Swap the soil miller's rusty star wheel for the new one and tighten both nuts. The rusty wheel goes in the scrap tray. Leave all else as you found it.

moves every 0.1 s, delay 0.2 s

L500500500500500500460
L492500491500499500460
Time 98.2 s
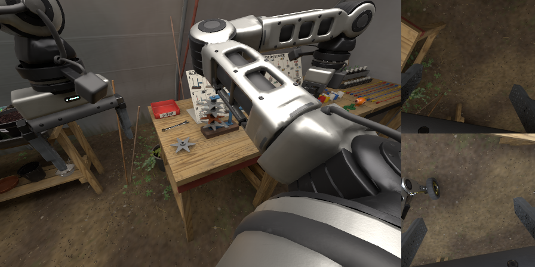C538 R576557348500600500570500571110e506513334 L451552304500600500430500429110e417499241 E455538

L479501477500498500460
L466502465500497500460
L459502458500497500460
L457502454500496500460e468500450
L456502453499496500460e472502446
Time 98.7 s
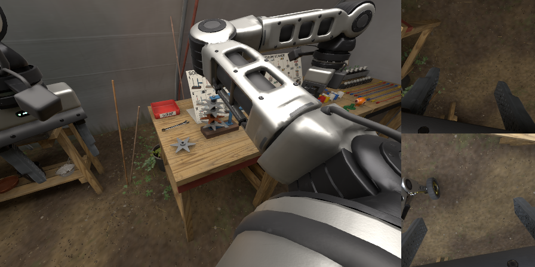C538 R576557348500600500570500571110e506513334 L438553291500600501433500426070e404499226 E455538

L456502453499496500500e477507446
L455502453499496500482e481510445
L455502453499496500500e485512444
L456502452499496500500e490514445
L456502452499496501500e495516446
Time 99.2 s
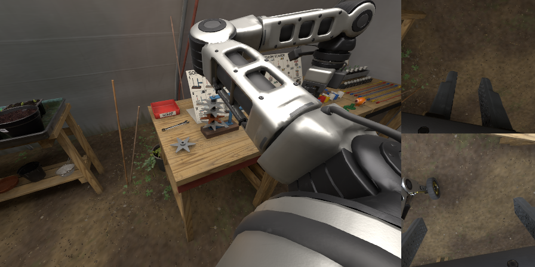C538 R576556348500600500570500571110e506513334 L415554267500600501438501421028e393502202 E455538

L455502453499496501500e499518449
L455502453499496500500e503519452
L455502453499497500500e506519456
L455501453499497500500e508519461
L455502453499496500500e510518464
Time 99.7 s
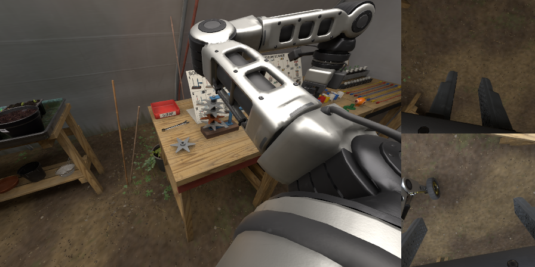C538 R576557348500600500570500571110e506513334 L391556241500600501444501417028e391511172 E455538

L455502453499496501500
L455502453499496501500
L458502456500496500500
L464501462500497500500
L476501474499498501500
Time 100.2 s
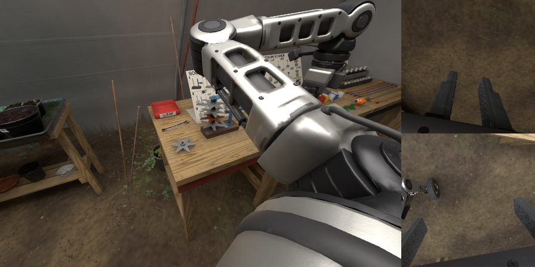C538 R576557348500600500570500571110e506513334 L367557215500600500451501413028e396521154 E455538

L489500489
hold
hold
hold
B500500498
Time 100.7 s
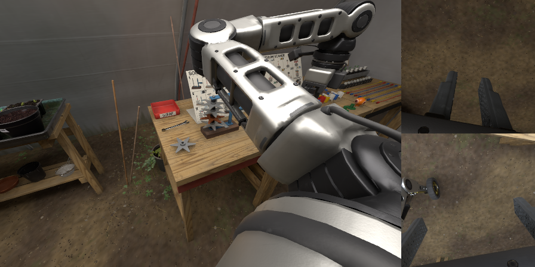C538 R576557348500600500570500571110e506513334 L359557206500600500453500412028e398524150 E455538

B501500494
B503500487
B504500481
B505500475
R501500500 L500500501 B507500468
B508500462
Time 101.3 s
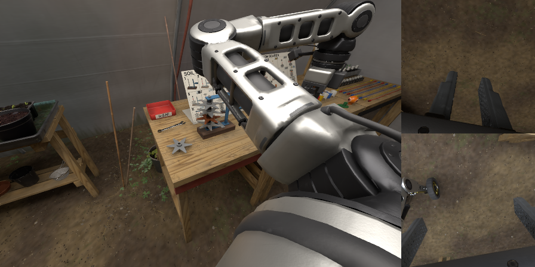C538 R576557348500600500570500571110e506513334 L359557206500600500453500412028e398524150 E455538

B509499457
B510499452
R501500499 L501500501 B511500447
B511500442
B512499438
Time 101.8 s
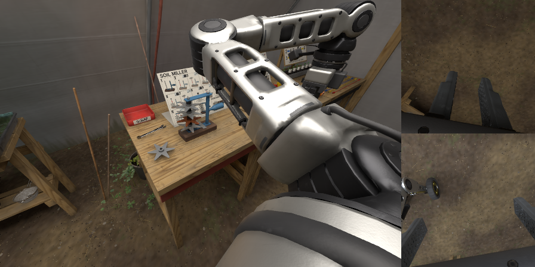C538 R577557348500600500570500571110e507512334 L358557206500600500453500412028e398524150 E455538

B514499434
B515499430
L499500501 B515499427
B515499424
B515499422
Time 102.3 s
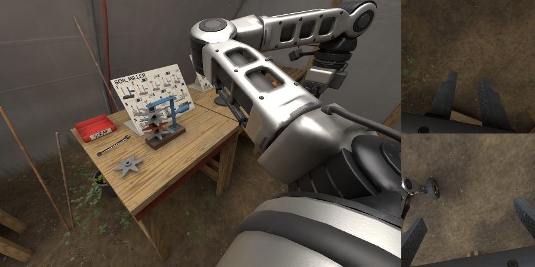C538 R577556348500600500570500571110e507512334 L359557206500600500453500412028e398524150 E455538

B516499420
B517499419
B517498418
B517498418
R501501500 B517499418
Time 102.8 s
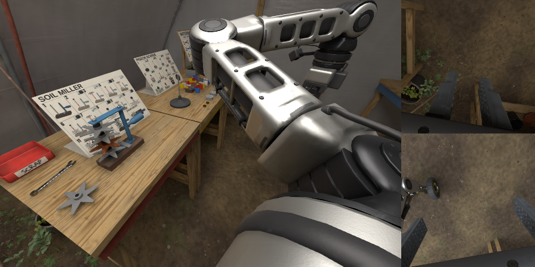C538 R577556348500600500570500571110e507512334 L358557207500600500453500412028e398524150 E455538

B516499418
B516499419
B516499421
B516499423
B515499426
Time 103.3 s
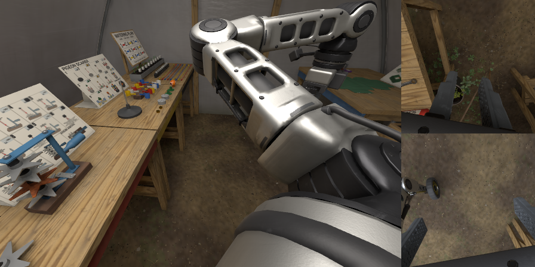C538 R577557348500600500570500571110e507512334 L358557207500600500453500412028e398524150 E455538

B514499429
B514499432
B513499436
B512499440
L500500499 B511499444
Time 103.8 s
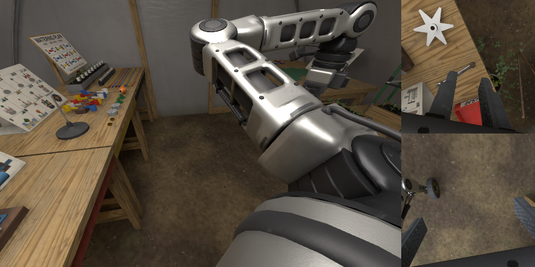C538 R577557348500600500570500571110e507512334 L358557207500600500453500412028e398524150 E455538

R500500500 B511500449
B509500455
B508500461
R500500500 L501500499 B507500466
B506500472
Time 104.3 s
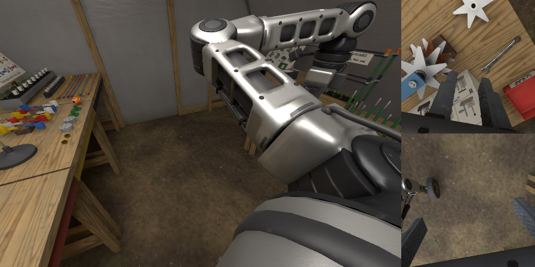C538 R577557348500600500570500571110e508512334 L358557206500600500453500412028e397524152 E455538

B504500478
B503500484
R499499500 L500499498 B502500491
L500500499
hold
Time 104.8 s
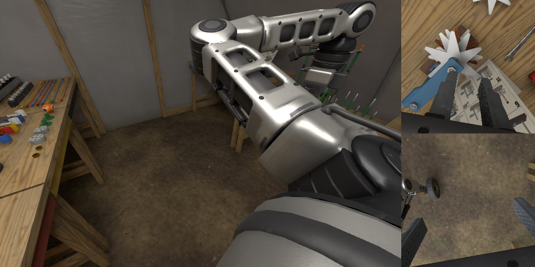C538 R577557348500600500570500571110e507512334 L359557206500600500453500412028e398524150 E455538

hold
hold
hold
E508500
E527502
E555503
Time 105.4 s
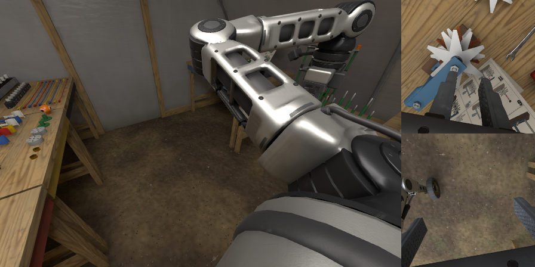C538 R576556348500600500570500571110e506512334 L359557206500600500453500412028e398524150 E455538

E586505
E614507
E637508
E651509
E658509
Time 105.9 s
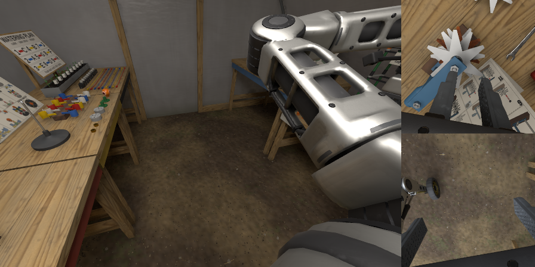C539 R611556317500600500589500545110e540512327 L359557254500600500427500432028e378524188 E474539

E655509
E643508
E624507
E597506
E565504
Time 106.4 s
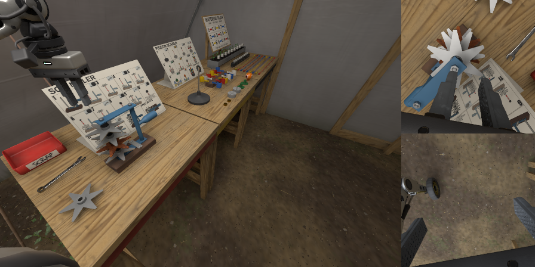C542 R640555206500600500593500463110e600511265 L425556351500600500400500509028e389523293 E522542

hold
hold
hold
hold
hold
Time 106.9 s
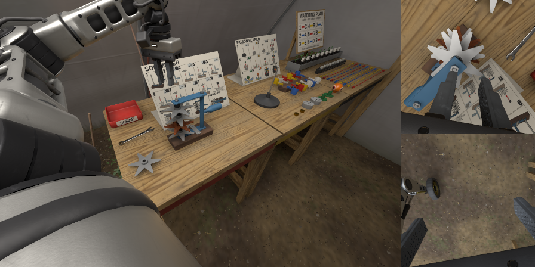C543 R623555159500600500574500433110e607511228 L473555370500600500410500544028e418522329 E542543

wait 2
L510511502500501500497
L519521504500503500500
L516525504
L508522502500501500500
L503513500
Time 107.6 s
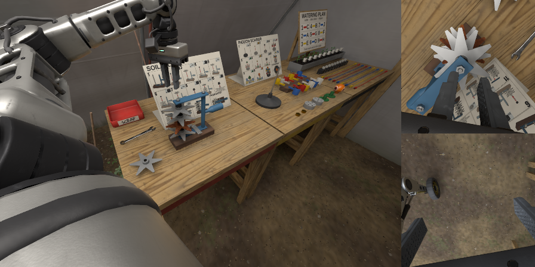C543 R623555158500600500574500433110e607511227 L478560371500600500411500546025e421522331 E543543

hold
hold
hold
L500507501
L500513501
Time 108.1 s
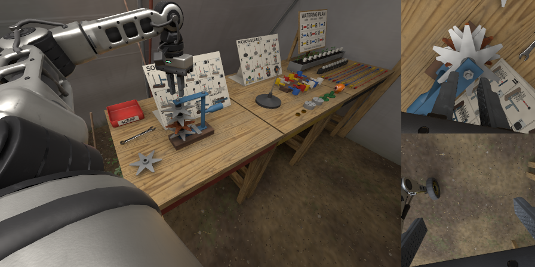C543 R623555158500600500574500433110e607511227 L480566372500600500412500547025e422523331 E542543

L499514500
L499511500500500500497
L500506500500500500497
L500502500500500500478
hold
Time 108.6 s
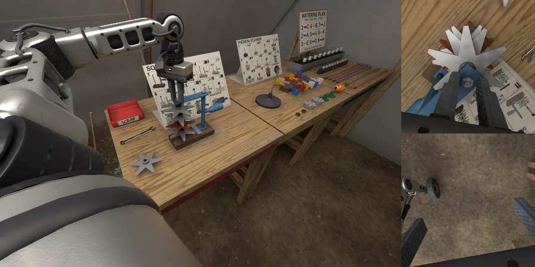C543 R623555158500600500574500433110e607511227 L480572372500600500412500547022e421524331 E543543

hold
hold
L500500500500496500500
L500500500500477500500
L500500500500457500500
L500500500500449500500
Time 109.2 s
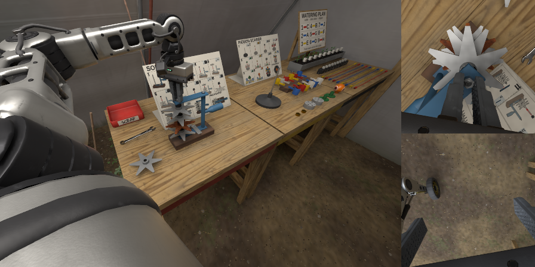C543 R623555158500600500574500433110e607511227 L480572372500600500408500540012e421524331 E542543

L500500500500447500500
L500500500500447500500e498497498
L500500500501447500500
L500500500501447500500
L500500500500447500500
